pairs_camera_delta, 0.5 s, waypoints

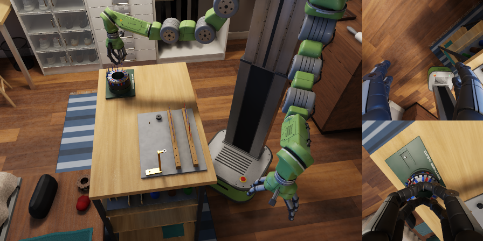R -348 -331 1541, 1 70 72, 94 25 -25, 0, tips 18 -4 146, 18 7 146, -18 4 145, -18 -6 145. L 306 271 933, 0 68 74, -82 -43 39, 126, tips 18 74 147, 18 -74 147, -18 -74 147, -18 74 147. Base. Camera 1908, 0 -68 -74

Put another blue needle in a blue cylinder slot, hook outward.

R: position x=+0 y=+15 z=+17 rotation rx=+0.0 ry=-0.1 rz=+0.0 thumb thumb_x=+0 thumb_y=+19 thumb_z=-11 index index_x=+0 index_y=-30 index_z=-19 middle middle_x=+0 middle_y=-27 middle_z=-18 ring ring_x=+0 ring_y=+27 ring_z=-17 | L: position x=+0 y=+0 z=+0 rotation rx=+0.0 ry=+0.0 rz=+0.0 | base forward=+0 left=+0 turn_left=+0.0
